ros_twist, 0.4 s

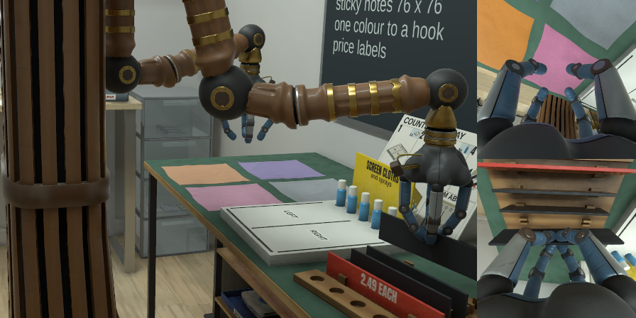R 560 -446 129, 1 0 -100, 56 83 1, 7, tips 0 -15 178, 13 -2 177, -1 12 178, -11 1 178. L 470 330 178, 0 0 -100, 97 -26 0, 60, tips 0 40 179, 40 0 179, 0 -40 179, -40 0 179. Base. Camera -239 -1459 548, 35 91 -23, 94 -35 4

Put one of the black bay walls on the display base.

right_twist: {linear: {x: -0.032, y: 0.040, z: 0.012}, angular: {x: 0.00, y: 0.01, z: 0.44}}
right_gripper: {position: 0.000}
right_thumb: {thumb_x: -0.003, thumb_y: -0.001, thumb_z: 0.000}
right_index: {index_x: 0.003, index_y: 0.003, index_z: 0.000}
right_middle: {middle_x: 0.000, middle_y: 0.000, middle_z: 0.000}
right_ring: {ring_x: 0.000, ring_y: -0.003, ring_z: 0.000}
left_twist: {linear: {x: 0.000, y: 0.000, z: 0.000}, angular: {x: 0.00, y: 0.00, z: 0.00}}
left_gripper: {position: 0.060}
left_thumb: {thumb_x: 0.000, thumb_y: 0.000, thumb_z: 0.000}
left_index: {index_x: 0.000, index_y: 0.000, index_z: 0.000}
left_middle: {middle_x: 0.000, middle_y: 0.000, middle_z: 0.000}
left_ring: {ring_x: 0.000, ring_y: 0.000, ring_z: 0.000}
cmd_vel: {linear: {x: 0.000, y: 0.000}, angular: {z: 0.000}}
